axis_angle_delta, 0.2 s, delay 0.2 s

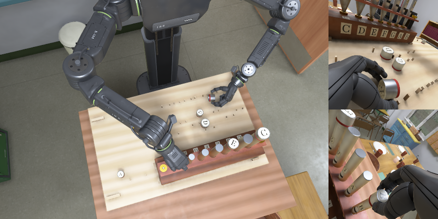R 651 -146 262, 2 0 -100, 87 50 2, 18, tips 13 24 104, 20 55 105, 5 54 104, -8 36 47, -18 35 43. L 385 124 34, -24 -81 -53, -97 22 10, 45, tips 12 -10 104, 20 -68 105, 5 -68 105, -9 -34 55, -18 -33 50. Base. Camera 753 -219 1133, -32 8 -94, 27 96 -1

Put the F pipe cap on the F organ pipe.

right position: 0.0 -0.1 -1.9; rotation: -0.60 0.76 0.27 0.1; gripper: 0.3; thumb: 0.2 2.2 -0.8; index: -0.2 -1.2 -0.4; middle: 0.0 -1.1 -0.5; ring: 0.0 -0.1 0.0; little: 0.1 -0.1 0.1
left position: 0.0 0.0 -0.2; rotation: 0.85 -0.35 0.39 0.1; gripper: 4.5; thumb: 0.0 0.1 0.0; index: 0.0 -0.1 0.0; middle: 0.0 0.0 0.0; little: 0.0 0.0 0.0
base: 0.0 0.0 0.0
